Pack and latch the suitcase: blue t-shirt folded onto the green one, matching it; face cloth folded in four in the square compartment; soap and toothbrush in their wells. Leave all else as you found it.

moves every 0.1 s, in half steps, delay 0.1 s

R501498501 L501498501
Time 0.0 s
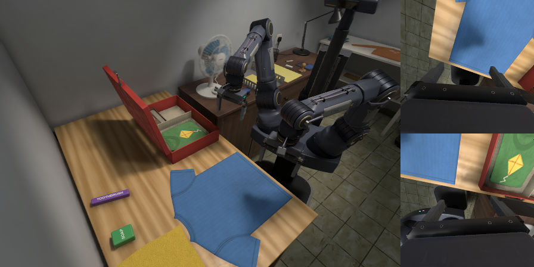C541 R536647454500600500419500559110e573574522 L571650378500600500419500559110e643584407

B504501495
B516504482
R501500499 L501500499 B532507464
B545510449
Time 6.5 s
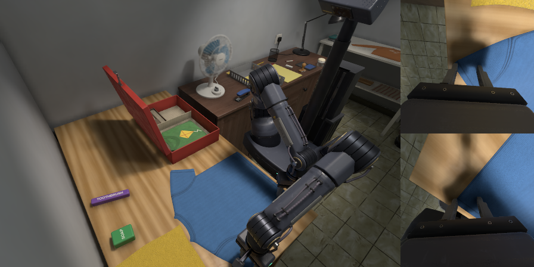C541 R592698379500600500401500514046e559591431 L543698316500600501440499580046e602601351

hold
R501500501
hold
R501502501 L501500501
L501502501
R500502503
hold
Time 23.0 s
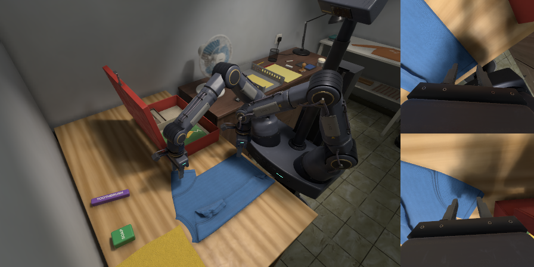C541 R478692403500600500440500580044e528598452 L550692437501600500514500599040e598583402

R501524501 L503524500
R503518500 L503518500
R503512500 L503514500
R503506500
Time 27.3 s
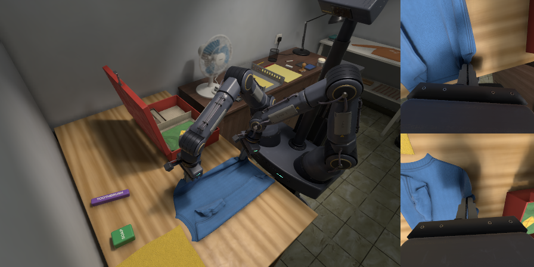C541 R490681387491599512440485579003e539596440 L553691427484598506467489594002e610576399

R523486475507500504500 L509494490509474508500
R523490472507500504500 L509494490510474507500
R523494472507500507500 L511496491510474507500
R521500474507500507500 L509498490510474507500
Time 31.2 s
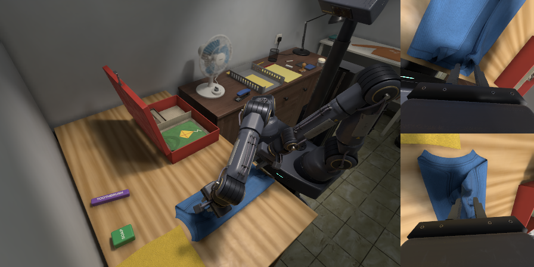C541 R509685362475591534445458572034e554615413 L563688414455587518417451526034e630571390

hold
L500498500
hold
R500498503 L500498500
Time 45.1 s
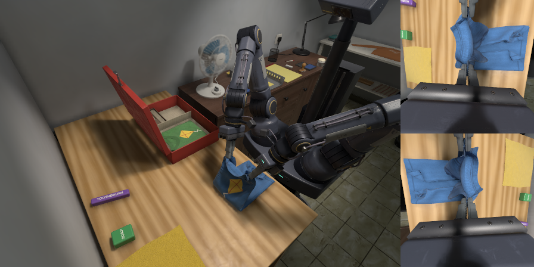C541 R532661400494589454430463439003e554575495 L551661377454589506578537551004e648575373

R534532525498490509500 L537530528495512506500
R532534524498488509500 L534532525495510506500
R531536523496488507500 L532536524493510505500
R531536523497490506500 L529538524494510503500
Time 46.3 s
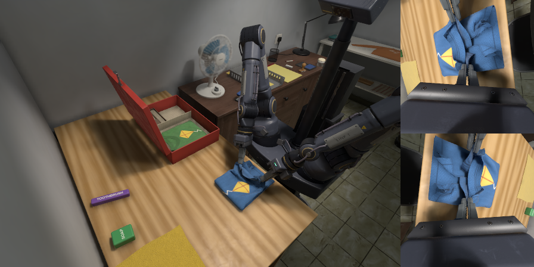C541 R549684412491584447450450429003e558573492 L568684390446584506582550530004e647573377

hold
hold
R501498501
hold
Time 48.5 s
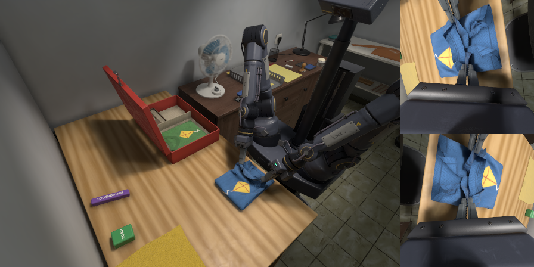C541 R550686413491584447451450429003e560573489 L569687391447584507582550528004e644572380

R515514511499494501500e552488452 L515512511497504503500e469488567
R515514513499494504500e557490446 L517514511496504504500e466492569
R513514515497496506500e547496454 L517514511496504504500e467496560
R513512515e534498463 L517512511e471500547
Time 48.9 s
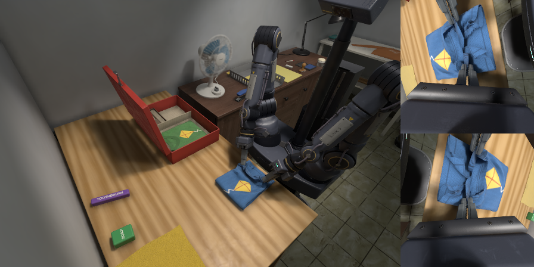C541 R553689415492584446455449427003e571570479 L572689393445583507582552525004e637570394

R515512513e524500471 L515512511e477502534
R513510512 L512508508499500499500e485502519
L507506504e493502507
Le497500503
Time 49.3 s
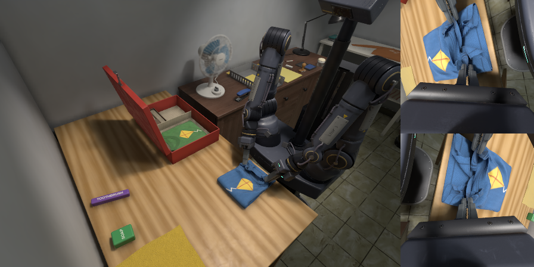C541 R555692418491583445456447427003e577570472 L575692395445583506582553523004e632570401

hold
hold
hold
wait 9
R507502504506498497510 L507500504503500494505
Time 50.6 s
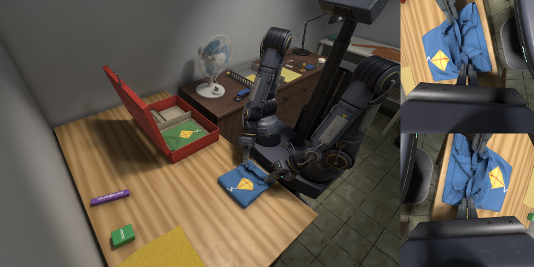C541 R555692418491583445456447427003e577570472 L575692395445583506582552523004e632570402

R507502507510498495506 L512502505504502490500
Re466500531
Re470502524 L504500501500500497500
Re475502518
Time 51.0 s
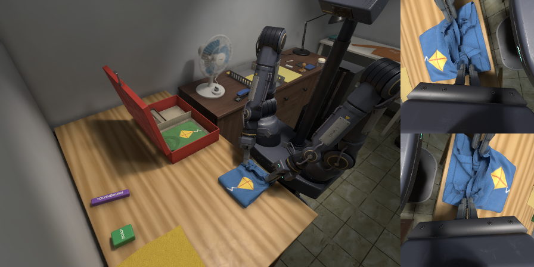C541 R556693419494586449455452425003e572570477 L576693395449585508584548523009e635570396

Re478502515
hold
R501498501500500500509e482502511 L501500501500500500510
R506500503506500497500e475504518 L510508509502502491500
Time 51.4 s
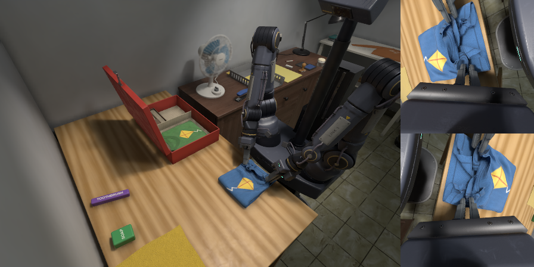C541 R556693419494586449455452425008e568571479 L576693395449586508585548523009e635570396

R506500505510500495500 L513508512505502486497e515508430
R506498505510498495517 L504498501501500490507e533512408
R504498504508500494500 L498490493498498496500e533514422
R503498506507502495500 L503492497501498496500e525516437
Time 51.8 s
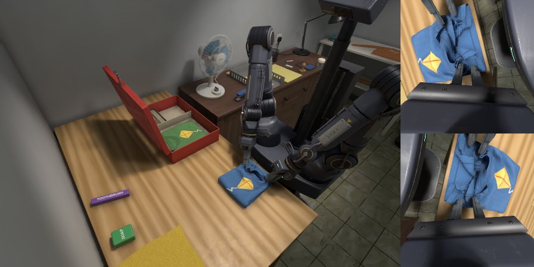C541 R557692420496588453455457422025e562572484 L578693397455589510588542523019e638571384

R503496506507504495500 L507494501504498493500e520514451
R505496507505502494500 L506494503504498493500
R503494508507504493504 L506494503504496493505
R503486511511506491500 L511486502506494487500
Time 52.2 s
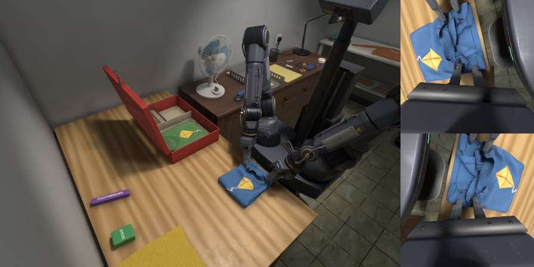C541 R558692421499591458451462421025e559573488 L578692396459591510589537526026e643574374

R503476514515510487500 L515476498509490481500
R499462516518514484500 L515462495512488478500
R494452516518514484506 L512452492512486478505
R486444509518516484500 L506444487510482480500
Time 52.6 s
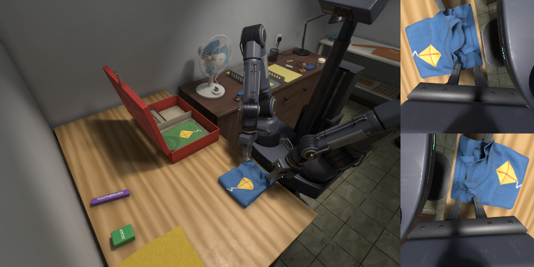C541 R557687423505594467443475422029e559574495 L581687395469594513591525534031e650575373

R482446505515518487500 L499446483509482481500
R489466503510512492500 L499468489505490488500
L501490496
hold
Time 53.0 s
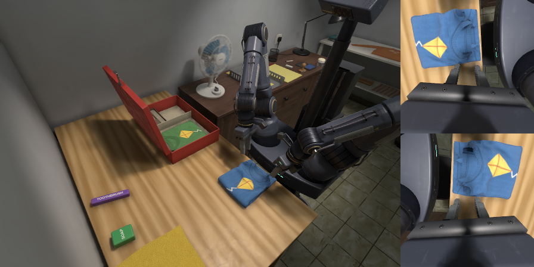C541 R554677425511596476433489427035e562574501 L581677392480596517589511545036e656574376

hold
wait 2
R500500500
R500502500
hold
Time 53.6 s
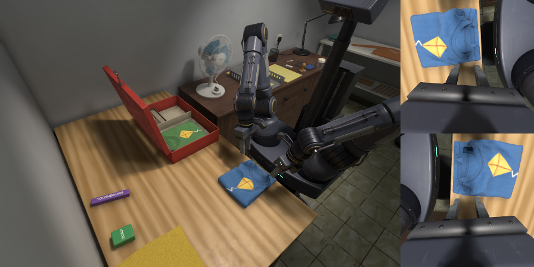C541 R554677425511597476433489427035e561574500 L581677392480597517589511545036e656574376

hold
R500498500500500500503
R500498494501506499500 L501498496
R500498492503514500507 L502498491501498499500
R499498489504518501500 L504498487
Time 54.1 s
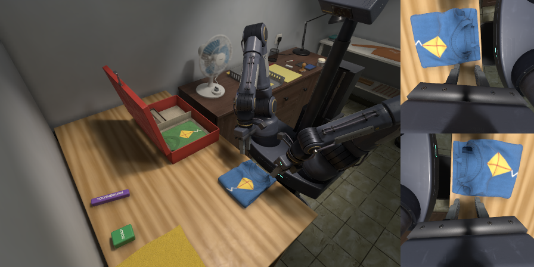C541 R554677424511597477431490428035e561574499 L581677392480597517589511545036e656574376

R499498486506520500505 L505498488
R498498485506522500500 L506496487499500499500
R498498485506524500506 L505496486497498497500
R498498485506524500500 L504496484
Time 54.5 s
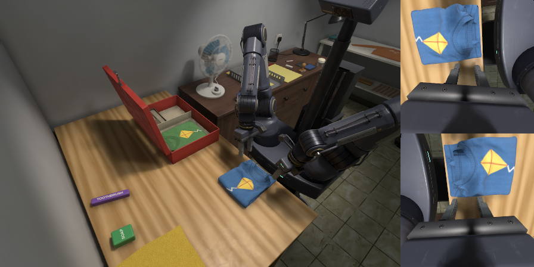C541 R554677421507597479421493439047e559573496 L582677389481597517588510546036e657574376

R499498483507526498505 L505496483500498497500
R499498483507528498500 L506496481
R499500480507528498506 L505496480499498499500
R498500482508530500500 L506496481499498499500
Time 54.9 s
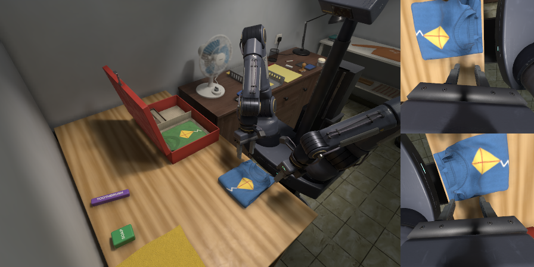C541 R553677417504598483411496455058e558573491 L583676385482597516588508547036e658574377

R499498483508532500506 L506496481500498497500
R501498482507532501500 L505496480
R501498482507532501507 L506496478497498497500
R501498482508534500500 L506494478497498497500
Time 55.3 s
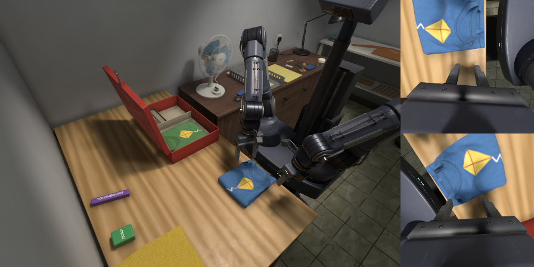C541 R553677413501599488403498476070e557573484 L584675381484597516588507548036e658574377

R501500482507534498506 L506494478
R501500482507534498500 L506496478500498497500
R501498482510534498507 L507496477498498496500
R502498483510534498500 L506496478
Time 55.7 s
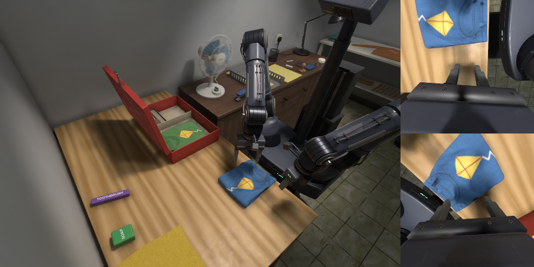C541 R553677409500600494400500501083e557573477 L585674375485598514587506549036e659574377

R504500484508534500504 L506494478499498499500
R502502486504532501500 L506494478500496497500
R502502483500532500503 L506494478
R502504483499534499500 L505496480497498497500
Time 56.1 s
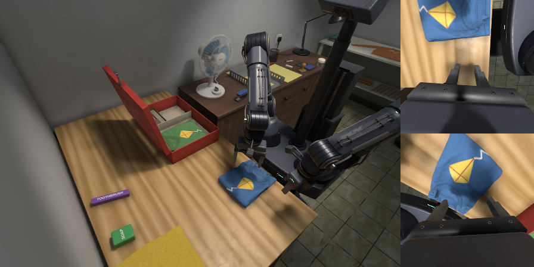C541 R553677405500600500403499526094e557574470 L586674370487598514586504550036e659574377

R504508484500534500503 L506496481497498497500
R502510486500532500500 L506496481
R502510486500530500503 L506496481500498497500
R502512486500528500500 L505496483
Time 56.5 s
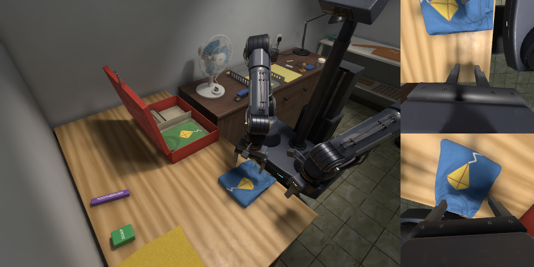C541 R553679401500600500413500549100e558575465 L587673366489599513586503551036e658574377

R504512487499526501503 L504496484499498499500
R504512490499526501500 L504496484499498499500
R502512491500524500500 L505496486
R502512491499524499500 L504496487499500499500
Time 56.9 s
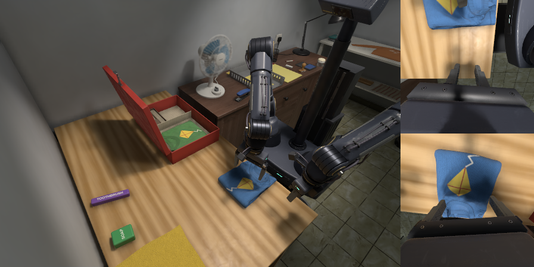C541 R554681398499600500424499565106e560575461 L588672362490599512585502553036e658575376

R502510491499522499504 L504496487
R503510494500518500500 L504496490500498497500
R503508494500516500500 L504496490
R501504499500510500500
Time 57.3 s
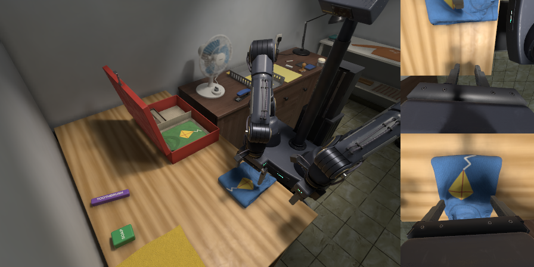C541 R554684396500600500436500577110e561576457 L589672359491599512585502553036e658575376

R500500500
hold
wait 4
R502498504
hold
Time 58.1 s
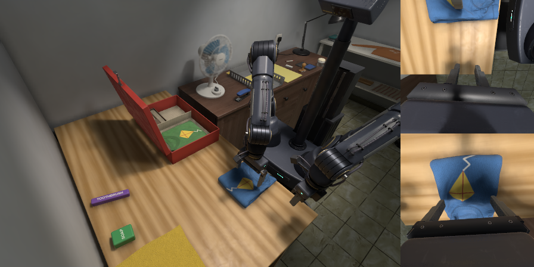C541 R554685395500600500439500579110e561577456 L589672358491599512585501553036e658575376

hold
hold
R500516503
R500534503
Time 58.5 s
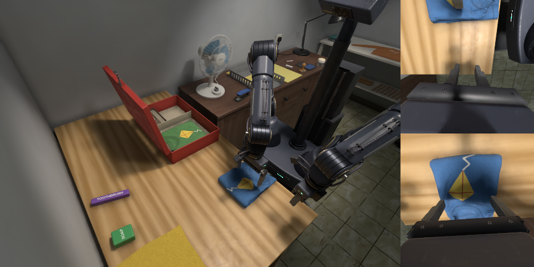C541 R554685396500600500439500579110e561576456 L589672358491599512585501553036e658575376

R500540503
R500536500
R501530501
R501524501
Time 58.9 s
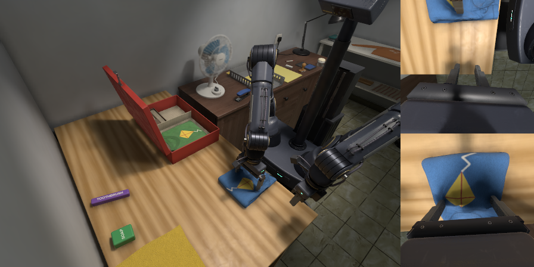C541 R554693396500600500439500579110e560579451 L589672358491599512585501553036e658575376

R500518503
R500512503
hold
hold
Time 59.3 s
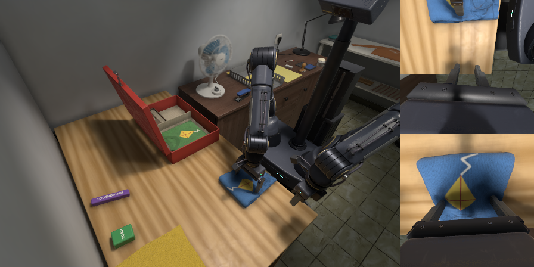C541 R554696396500600500439500579110e560580448 L589672358491599512585501553036e658575376

hold
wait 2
R497502500500492500500
R493504499500484500500
R489504498500480500500
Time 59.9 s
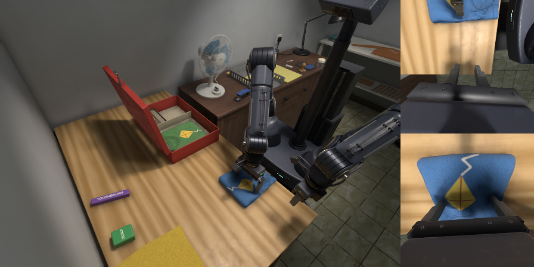C541 R554696395500600500436500577110e559580448 L589672358491599512585501553036e658575376

R487502499500478500500
R487502499501478501500
R486502498501476501500
R486502498500474500500
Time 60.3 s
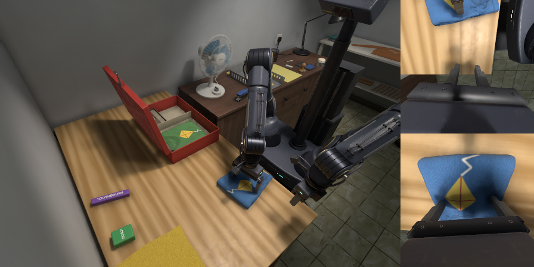C541 R551697394500600500425500567110e556581448 L589672358491599512585501553036e657575376

R484502499499474501500
R484502499499474501500
R486502498501472501500
R484502496501470501500
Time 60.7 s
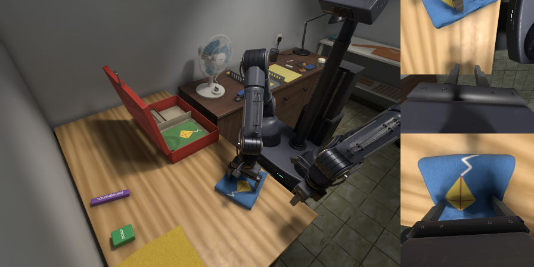C541 R548697394500600499414501552110e553582449 L589672358491599512585501553036e658575376

R484502496500470500500
R484502499500470500500
R484502499500470503500
R484502499500468503500
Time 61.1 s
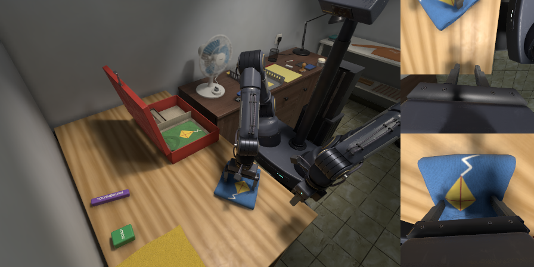C541 R545697393500600500405500532110e550584449 L589672358491599512585501553036e658575376

R484502499500468500500
R489502501500478500500
hold
hold
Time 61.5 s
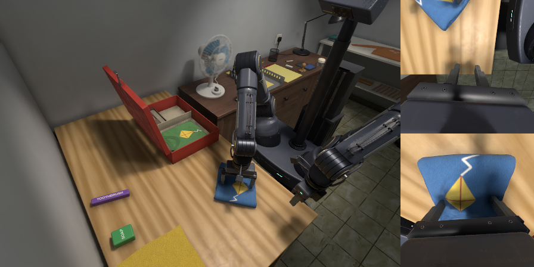C541 R543697392500600500401500515110e547585450 L589672358491599512585501553036e658575376

hold
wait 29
R494502500501486501500
R489502501501472501500
R486502501500466500500
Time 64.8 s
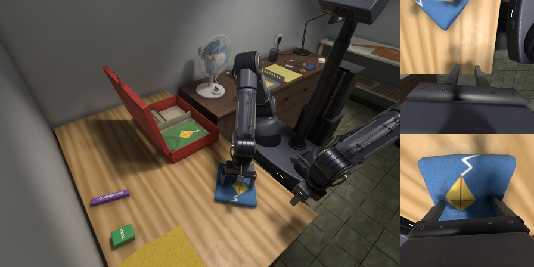C541 R542697392500600500400500508110e546585450 L589672358491599512585501553036e658575376

R486502501499464501500
R487502502499462501500
R489502503500462500500
R489502503501462501500
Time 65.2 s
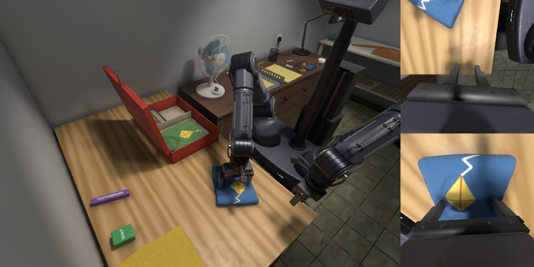C541 R539697391500600500402500483110e543586451 L589672358491599512585501553036e658575376

R489502503501462501500
R492502503500462500500
R490502505499462501500
R492502506499462501500
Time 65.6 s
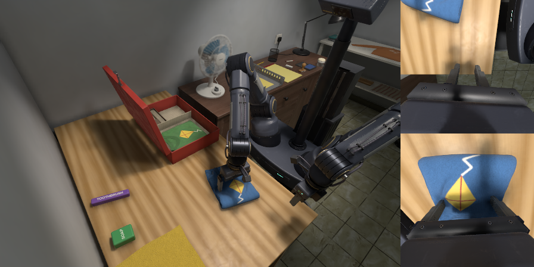C541 R537697392500600500410500457110e540588452 L589672358491599512585501553036e658575376

R495502506500462500500
R496502507501462501500
R496502507500462503500
R495502509499460501500
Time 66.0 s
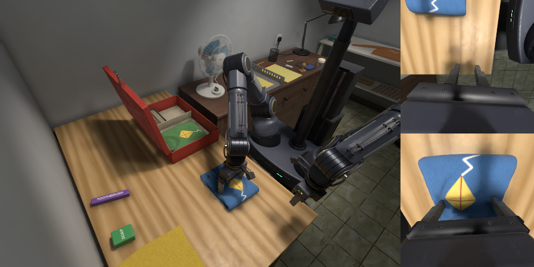C541 R536697393500600500425500434110e537589453 L589672358491599512585501553036e658575376

R495502509500462500500
R496502507500462500500
R496502507500462500500
R496502507500462500500
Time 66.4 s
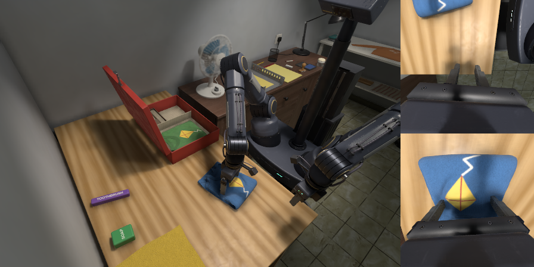C541 R535697394500600500445500416109e535590455 L589672358491599512585501553036e658575376

R495502509500462500500
R498502509499464501500
R498502509499464501500
R496502507500464500500
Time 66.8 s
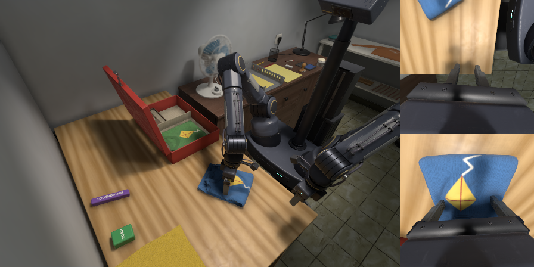C541 R534697395500600500469500405109e532591457 L589672358491599512585501553036e658575376

R496502507500464500500
R496502507500464500500
R498502509500466500500
R496502507500468500500
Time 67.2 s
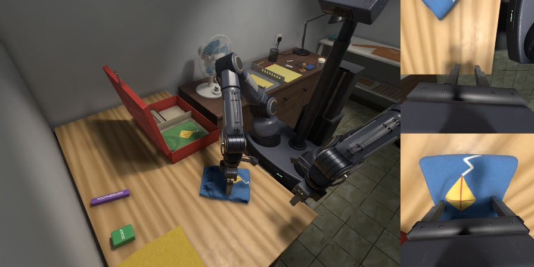C541 R534697396500600500494500400109e530592459 L589672358491599512585501553036e658575376

R496502507499468501500
R496502507499468501500
R496502507500468500500
R497502506500470500500
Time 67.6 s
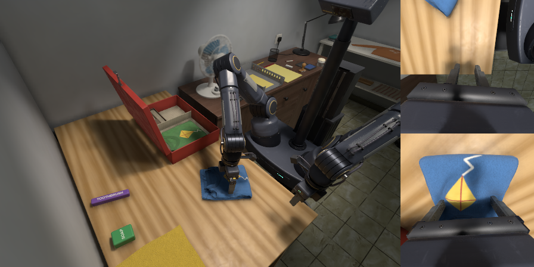C541 R533697397500600500516500401109e528593461 L589672358491599512585501553036e658575376

R497502506500472500500
R497502506500472500500
R497502506500472500500
R497502506500474500500
